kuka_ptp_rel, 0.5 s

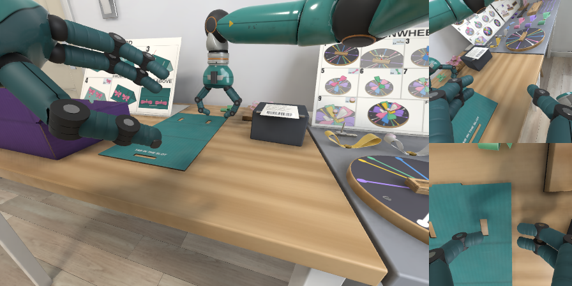R joints 90 50 -51 63 -106 94 -19, 642 -254 24, 1 1 -100, -66 -75 -1, 48, tips 0 -33 129, 12 31 130, -12 31 130. L joints 65 52 -38 131 -97 52 -129, 374 -47 137, 0 -87 -49, -90 21 -38, 87, tips 0 53 146, 12 -52 147, -12 -52 147. Torso joints 393. Base. Head -24 25. Camera 181 -38 170, 83 -37 -43, -41 -91 0

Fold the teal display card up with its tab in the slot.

R: PTP_REL {A1 -1.34, A2 -1.29, A3 -0.76, A4 -2.05, A5 -0.60, A6 -2.24, A7 -1.09}
R: GRIP(47.2)
L: PTP_REL {A1 0.02, A2 -0.03, A3 -0.02, A4 -0.10, A5 0.05, A6 0.01, A7 -0.07}
L: GRIP(87.6)
